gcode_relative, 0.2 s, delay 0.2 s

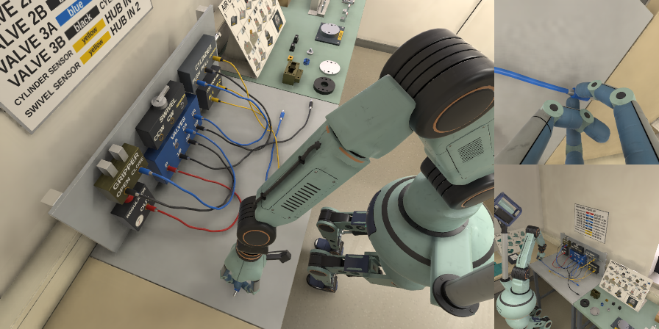R 357 344 47, 3 32 -95, 7 94 32, 17, tips 0 28 102, 11 1 143, -11 1 143. Base. Camera 312 435 787, 17 -49 -86, -94 -34 1

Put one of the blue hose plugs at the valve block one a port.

G91 G1 X-0.9 Y-22.8 Z33.0 A0.3 B0.2 C-8.3 S2.3
